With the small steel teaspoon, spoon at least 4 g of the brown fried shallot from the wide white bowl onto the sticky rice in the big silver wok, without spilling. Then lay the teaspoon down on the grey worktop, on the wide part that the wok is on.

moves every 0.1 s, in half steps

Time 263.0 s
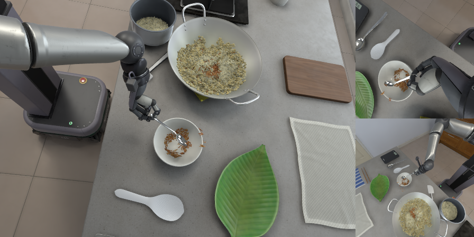C567 R507640303575548454440578484000t515533591i516543592m506537553r492537547e431567302

R505486493484492545500
R506488495486490545500
R509488496486488545500
R510490497485488543500
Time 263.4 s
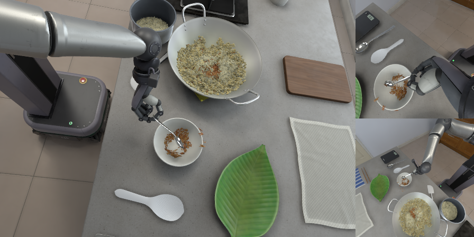C567 R507638302563562453423559474000t515533591i516543592m506537553r492537547e437566308

R512490497484488544500
R512492497484488544500
R513492498485490543500
R512494501487490537500
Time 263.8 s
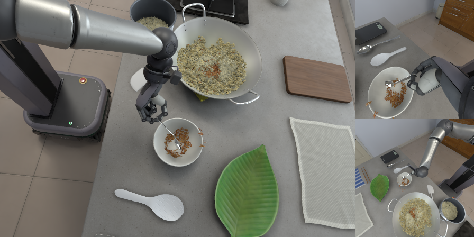C567 R509638301550572451414536464000t515533591i516543592m506537553r492537547e444567315

R510494502488492530500
R505496502492494520500
hold
hold
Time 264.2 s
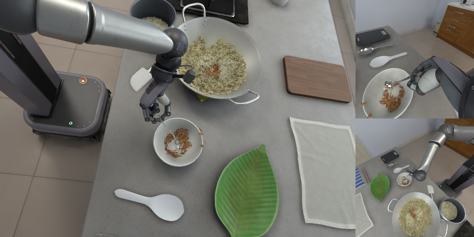C567 R510637301541576449411522460000t515533591i516543592m506537553r492537547e448570320

hold
hold
hold
hold
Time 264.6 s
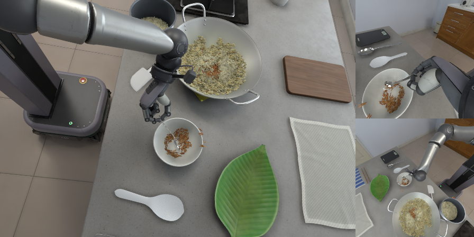C567 R510637300541576449411521460000t515533591i516543592m506537553r492537547e448570320

hold
R499496503
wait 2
R491506500496488502500
R483516497493476504500
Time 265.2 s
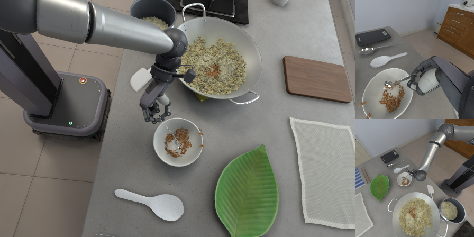C567 R510638300542575450412521457000t515533591i516543592m506537553r492537547e448570320

R475526494487464504500
R470530493485456505500
R470532493483452506500
R471532492485454505500
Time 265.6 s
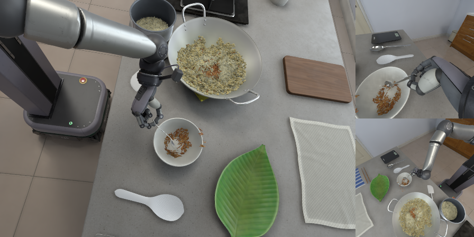C567 R506643299552573455425514436000t515533591i516543592m506537553r492537547e445567316

R478534491488464503500
R484534494492476502500
R496532506499490498500
R509528518506500495500
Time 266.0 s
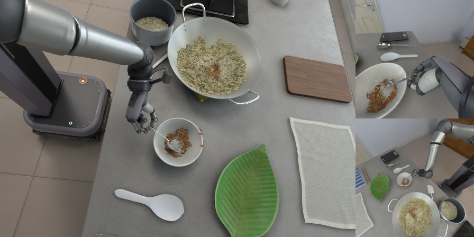C567 R504648298557571459434511426000t515533591i516543592m506537553r492537547e443568314

R520520532511506490500
R526510539515508486500
R524504540521508483500
R520500532527508478500
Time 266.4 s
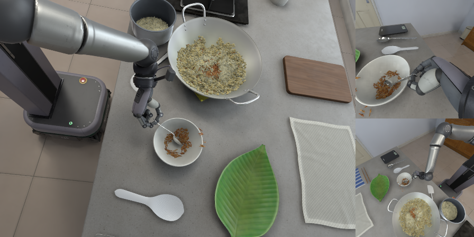C567 R508651304561571463432522430000t515533591i516543592m506537553r492537547e445570316

R510500520534506474500
R502500508540504472500
R496502500539502470500
R494504496538502468500
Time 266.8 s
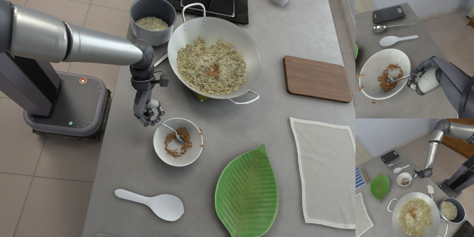C567 R509651306569568474434543438000t515533591i516543592m506537553r492537547e440570309

R493504495538500468500
R494504496539500470500
R494504496540500472500
R494504496540502474500
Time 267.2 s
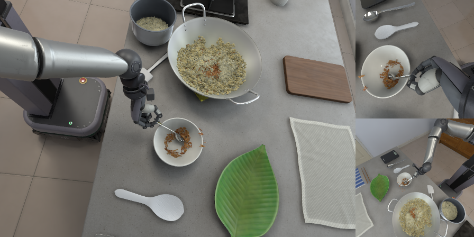C567 R509652305580559487443566450000t516532591i516543592m506537553r492537547e431571301

R494504496541504475500
R496504495542506477500
R497502499543506479500
R496502500543508479500
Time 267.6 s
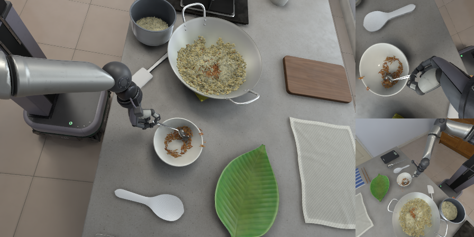C567 R509652305587549499453584472000t516533591i516543592m506537553r492537547e422575294

R496500500543508479500
R493500499542510477500
R491496495540510474500
R488496495536510469500
